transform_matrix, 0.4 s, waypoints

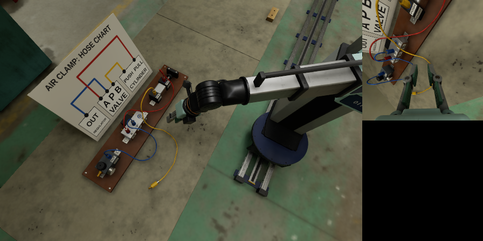R 538 -654 113, 19 -40 -90, -57 70 -43, 24. Base. Camera 773 -520 793, -34 -14 -93, -49 87 4
matrix: -0.797 -0.573 0.192 0.538 -0.597 0.695 -0.401 -0.654 0.096 -0.434 -0.896 0.113; gripper: 0.024
base: 0.000 0.000 0.000

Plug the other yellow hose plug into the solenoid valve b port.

matrix: -0.911 -0.168 0.376 0.614 -0.292 0.908 -0.301 -0.627 -0.291 -0.384 -0.876 0.100
